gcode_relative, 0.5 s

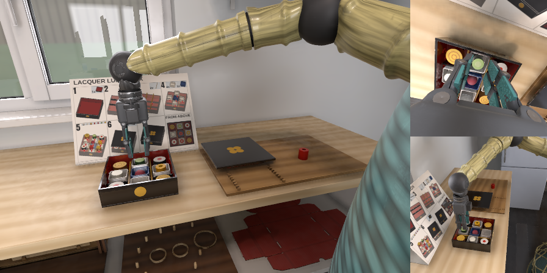R 677 367 80, 0 -1 -100, 14 -99 1, 34. Base. Camera 29 233 356, 93 -10 -36, -11 -99 -3

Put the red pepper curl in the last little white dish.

G91 G1 X-1.4 Y-76.5 Z20.7 A0.0 B0.0 C0.0 S40.1
